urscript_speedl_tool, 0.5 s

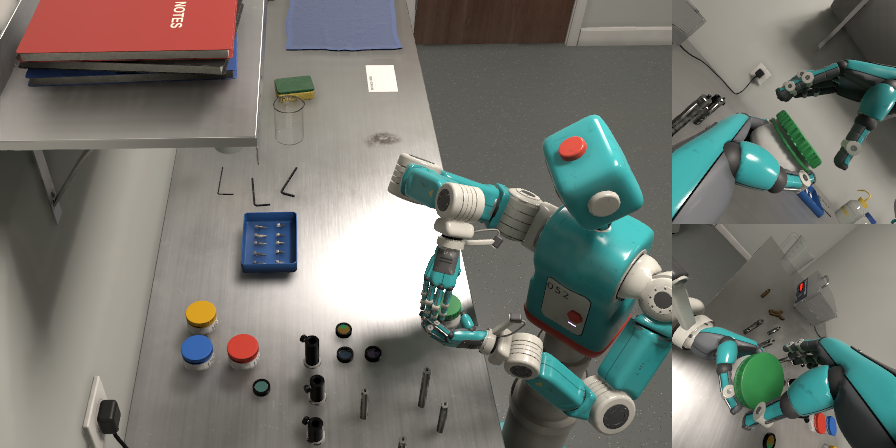R 188 944 814, 0 100 0, -33 0 -94, 63, tips 10 -8 81, 14 69 82, 3 70 83, -8 70 80, -18 69 68. L 183 976 826, -57 -33 75, 80 2 61, 43, tips 10 -6 83, 13 -66 83, 2 -51 83, -8 -55 80, -19 -57 72. Camera 1114, 1 69 72, 100 -1 0

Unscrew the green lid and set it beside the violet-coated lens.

speedl(in_tool([0.001, 0.000, 0.004, -0.01, -0.01, 0.86]), a=5) # right
rq_move(0) # right
set_thumb([0.000, 0.000, 0.000]) # right
set_index([0.000, 0.000, 0.000]) # right
set_middle([0.000, 0.000, 0.000]) # right
set_ring([0.000, 0.000, 0.000]) # right
set_little([0.000, 0.000, 0.000]) # right
speedl(in_tool([0.000, 0.000, 0.000, 0.00, 0.00, 0.00]), a=5) # left
rq_move(146) # left
set_thumb([-0.001, -0.002, -0.002]) # left
set_index([0.002, -0.002, 0.000]) # left
set_middle([0.000, 0.000, 0.000]) # left
set_ring([-0.001, -0.010, 0.000]) # left
set_little([0.000, 0.000, 0.000]) # left
